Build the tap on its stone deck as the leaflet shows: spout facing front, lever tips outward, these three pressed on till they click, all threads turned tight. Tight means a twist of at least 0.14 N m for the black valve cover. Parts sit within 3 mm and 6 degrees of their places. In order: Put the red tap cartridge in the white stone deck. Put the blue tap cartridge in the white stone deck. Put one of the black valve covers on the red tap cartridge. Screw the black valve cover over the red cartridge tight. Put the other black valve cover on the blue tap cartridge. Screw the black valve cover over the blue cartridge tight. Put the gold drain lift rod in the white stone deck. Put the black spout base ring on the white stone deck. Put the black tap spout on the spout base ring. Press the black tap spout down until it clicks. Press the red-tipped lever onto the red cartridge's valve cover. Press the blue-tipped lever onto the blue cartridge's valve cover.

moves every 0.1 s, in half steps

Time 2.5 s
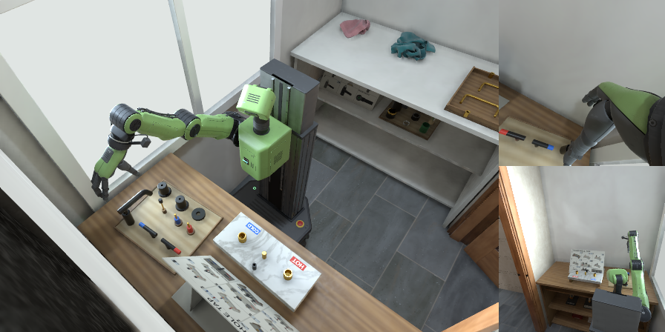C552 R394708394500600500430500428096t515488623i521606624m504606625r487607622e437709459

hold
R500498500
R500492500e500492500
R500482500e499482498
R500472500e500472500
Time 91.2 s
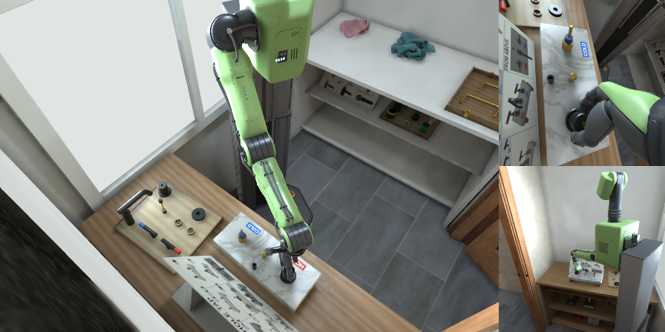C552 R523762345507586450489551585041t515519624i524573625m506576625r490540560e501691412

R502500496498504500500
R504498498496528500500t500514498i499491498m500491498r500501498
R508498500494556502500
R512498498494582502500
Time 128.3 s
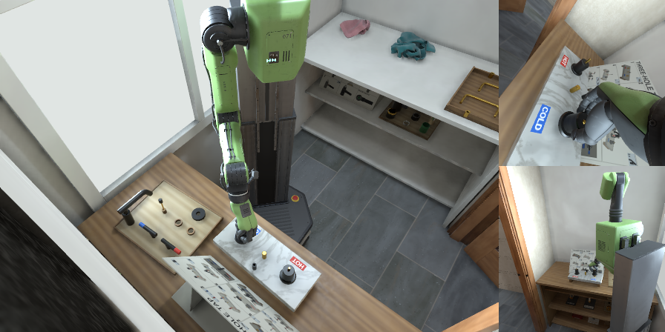C552 R486755377472596495550510414032t516523625i524569625m506569626r489543556e474713470

R500518500502502500500
R500524500t500516496i499493498
R500522498502506498500
R497512497508522488500
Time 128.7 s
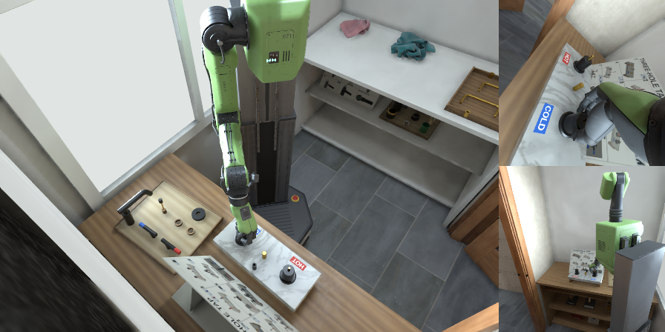C552 R486759377473596497548511413032t515522624i524569625m506569625r489543556e474713470

R493506495514540481500t501516497i500495499m500492498
R490508492523558475500
R490508492529572471500
R491508494533580473500
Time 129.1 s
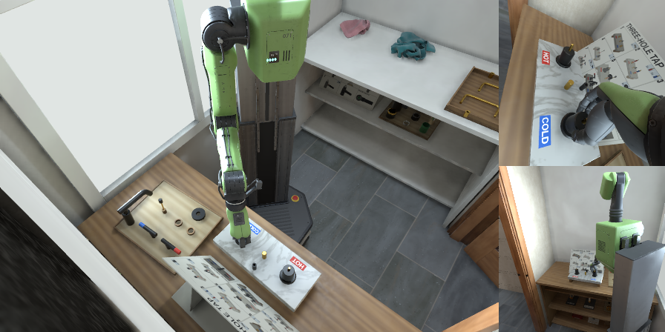C552 R486760376494598519512519403032t514521625i524568625m506568624r489543556e472712462

R491508496534586476500t503517496m500493498
R491508498535588482500
R492508500536588486500
R494506501533590491500t505519496i499497500
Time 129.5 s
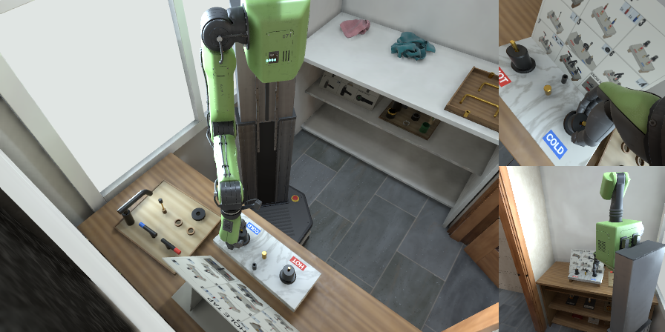C552 R485760376527590534457543421036t514517625i524567625m506569624r489543556e470711452

R497506505527590494500
R499508506523590495500
R502508508518588498500i499498500m500492499
R506508507512588499500
